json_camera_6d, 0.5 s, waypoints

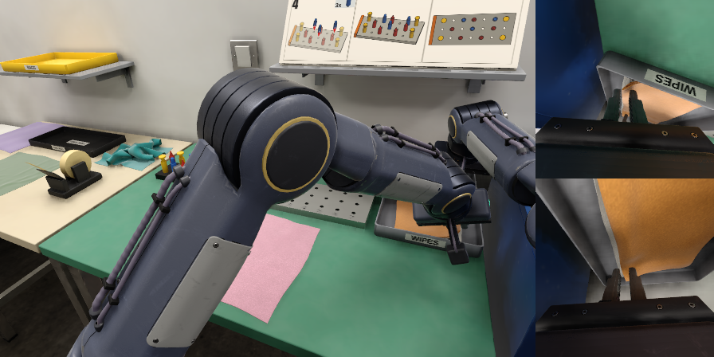R 440 -1 778, 31 44 84, -90 -15 41, 13. L 362 85 635, 55 35 76, -83 13 54, 13. Base. Camera 451, -7 -87 -49
{"right": {"position": [0.440, -0.001, 0.778], "rotation": [-0.305, 0.884, -0.354, -0.900, -0.146, 0.411], "gripper": 0.013}, "left": {"position": [0.362, 0.085, 0.635], "rotation": [-0.095, 0.927, -0.362, -0.832, 0.126, 0.540], "gripper": 0.013}, "base": [0.000, 0.000, 0.000]}

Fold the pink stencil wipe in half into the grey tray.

{"right": {"position": [0.414, -0.002, 0.734], "rotation": [-0.323, 0.882, -0.343, -0.902, -0.178, 0.394], "gripper": 0.018}, "left": {"position": [0.335, 0.079, 0.587], "rotation": [-0.100, 0.929, -0.357, -0.836, 0.116, 0.536], "gripper": 0.018}, "base": [0.000, 0.000, 0.000]}
